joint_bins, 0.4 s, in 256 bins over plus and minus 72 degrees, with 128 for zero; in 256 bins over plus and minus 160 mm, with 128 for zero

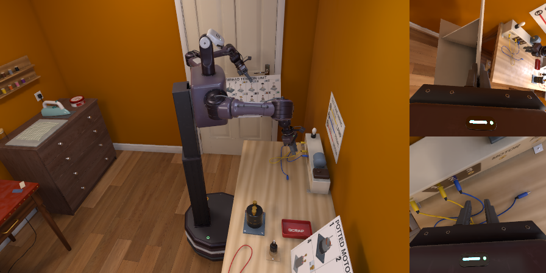R joints 94 25 -119 98 -69 -19 18, 505 -142 99, 29 -19 -94, -57 -82 -1, 26. L joints 82 117 -79 107 -64 38 -87, 365 478 302, 47 -49 -74, -12 -86 50, 3. Torso joints 829. Base. Camera 29 -1349 1095, -2 83 -56, 99 -4 -11

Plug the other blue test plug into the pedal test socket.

128 129 125 127 119 138 176 61 128 128 129 128 128 128 128 0 127 128 128 128
